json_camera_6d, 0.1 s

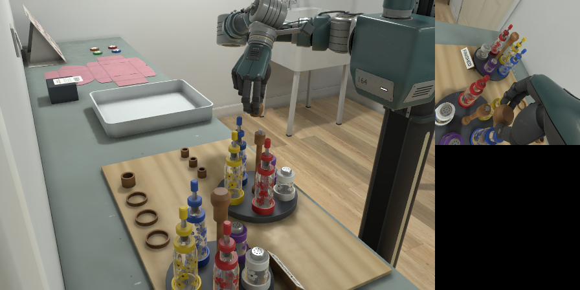R 91 -94 942, 0 88 47, -41 43 -80, 28, tips 15 24 124, 24 67 125, 6 68 125, -10 42 56, -22 42 51. Base. Camera 621, 0 -88 -47
{"arm": {"position": [0.091, -0.094, 0.942], "rotation": [0.910, 0.193, -0.366, -0.414, 0.433, -0.801], "gripper": 0.028, "thumb": [0.015, 0.024, 0.124], "index": [0.024, 0.067, 0.125], "middle": [0.006, 0.068, 0.125], "ring": [-0.010, 0.042, 0.056], "little": [-0.022, 0.042, 0.051]}, "base": [0.000, 0.000, 0.000]}

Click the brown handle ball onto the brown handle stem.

{"arm": {"position": [0.101, -0.073, 0.932], "rotation": [0.910, 0.191, -0.367, -0.414, 0.430, -0.802], "gripper": 0.013, "thumb": [0.016, 0.041, 0.120], "index": [0.023, 0.059, 0.123], "middle": [0.006, 0.059, 0.122], "ring": [-0.011, 0.043, 0.056], "little": [-0.021, 0.041, 0.051]}, "base": [0.000, 0.000, 0.000]}
